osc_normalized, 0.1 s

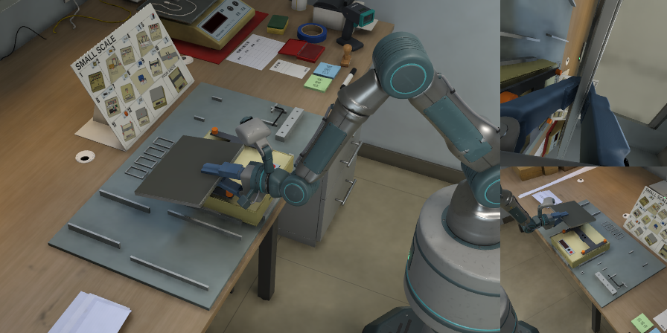R 674 236 181, 98 3 -17, 17 1 98, 2. Base. Camera 49 1278 1259, 33 -68 -66, -90 -45 1

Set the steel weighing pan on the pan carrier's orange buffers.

[-0.010, -0.143, -0.009, 0.000, 0.000, 0.000, 1.00, 0.000, 0.000, 0.000]
